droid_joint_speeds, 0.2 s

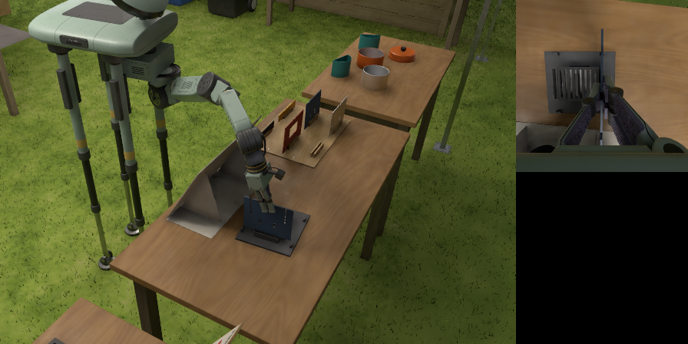R joints 25 119 135 42 52 76 -52, 814 -445 146, 30 -1 -95, -7 -100 -1, 3. Torso joints 609. Base. Camera 1127 -1596 1183, -24 76 -60, 95 32 3

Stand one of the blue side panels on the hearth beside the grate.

[0.01, -0.07, 0.01, 0.00, 0.03, -0.02, -0.02, 1.00, 0.000, 0.000, 0.000, 0.00]
